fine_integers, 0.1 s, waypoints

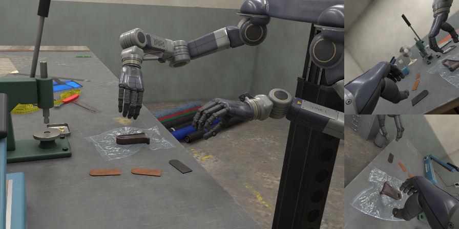R 591 -56 91, 14 -2 -99, 12 99 0, 54, tips 16 12 125, 21 81 126, 4 81 125, -12 81 122, -27 84 110. L 453 172 104, 71 0 -71, -71 0 -71, 34, tips 15 -22 125, 21 -71 125, 4 -71 125, -12 -72 122, -28 -74 109. Camera 888 1002 463, -36 -87 -32, -93 36 6
59068,-5564,9072,1842,29914,-203,5404,1552,1217,12454,2132,8096,12554,387,8145,12529,-1237,8133,12194,-2743,8385,10957,45310,17178,10396,-17619,17628,-7281,3381,1495,-2243,12483,2095,-7141,12532,379,-7106,12550,-1245,-7184,12170,-2797,-7398,10887

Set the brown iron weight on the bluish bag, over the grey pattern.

58575,-9087,10443,4057,29717,-365,5494,1532,1145,12456,2129,8114,12555,391,8150,12524,-1233,8077,12187,-2742,8383,10959,45315,17092,10478,-17644,17490,-7315,3385,1490,-2255,12483,2093,-7075,12612,382,-7112,12547,-1243,-7190,12167,-2790,-7405,10884
